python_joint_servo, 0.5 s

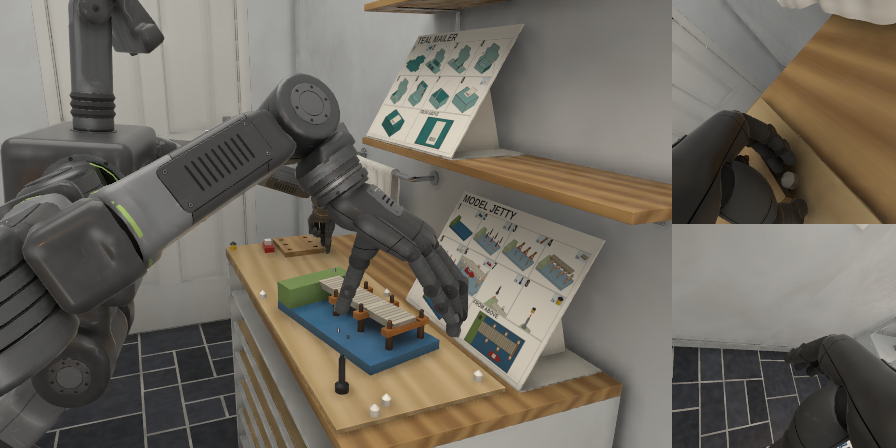R joints 115 87 -85 123 -107 92 -123, 400 -421 1053, 0 0 -100, 91 -42 0, 96, tips 15 -12 123, 21 106 124, 4 106 125, -13 107 122, -28 104 102. L joints 78 63 -93 64 52 -72 99, 502 625 777, 0 0 -100, -9 -100 0, 34, tips 15 -20 125, 24 -69 126, 6 -69 125, -10 -40 66, -21 -39 59. Torso joints 246. Base. Camera 242 -919 1295, 18 95 -27, 98 -18 0
right.servo_j([2.005, 1.527, -1.477, 2.142, -1.871, 1.599, -2.155])
right.gripper.move(0.096)
right.move_thumb(0.015, -0.012, 0.123)
right.move_index(0.021, 0.106, 0.124)
right.move_middle(0.004, 0.106, 0.125)
right.move_ring(-0.013, 0.107, 0.122)
right.move_little(-0.028, 0.104, 0.102)
left.servo_j([1.357, 1.102, -1.622, 1.118, 0.905, -1.256, 1.724])
left.gripper.move(0.034)
left.move_thumb(0.015, -0.020, 0.125)
left.move_index(0.024, -0.069, 0.126)
left.move_middle(0.006, -0.069, 0.125)
left.move_ring(-0.010, -0.040, 0.066)
left.move_little(-0.021, -0.039, 0.059)
torso.move(0.246)
base.move(0.000, 0.000, 0.000)

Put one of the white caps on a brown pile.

left.servo_j([1.353, 1.099, -1.622, 1.113, 0.904, -1.251, 1.725])
left.gripper.move(0.016)
left.move_thumb(0.015, -0.029, 0.125)
left.move_index(0.024, -0.058, 0.126)
left.move_middle(0.006, -0.059, 0.126)
